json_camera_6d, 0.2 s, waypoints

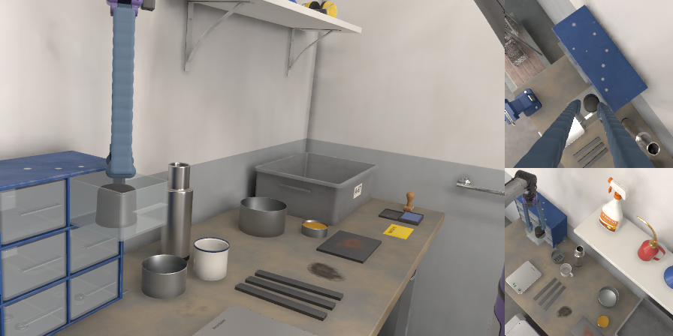R -237 -16 826, -8 97 22, -29 -24 93, 57. Camera 513, 8 -97 -22
{"arm": {"position": [-0.237, -0.016, 0.826], "rotation": [-0.954, -0.014, -0.299, -0.287, -0.236, 0.928], "gripper": 0.057}}

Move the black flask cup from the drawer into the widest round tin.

{"arm": {"position": [-0.236, -0.003, 0.832], "rotation": [-0.954, -0.014, -0.298, -0.287, -0.236, 0.929], "gripper": 0.057}}
